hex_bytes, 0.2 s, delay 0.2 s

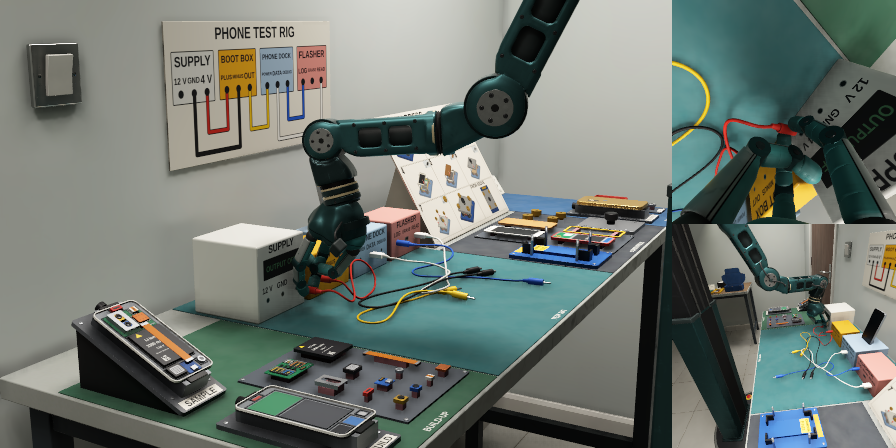R -40 414 1391, -35 92 19, -80 -40 44, 20, tips 0 29 107, 13 7 155, -9 5 153. Base. Camera 454, 0 22 98, 100 1 0

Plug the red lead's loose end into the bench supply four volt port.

7FB835819800800800F76800800800800800800800800800800800800
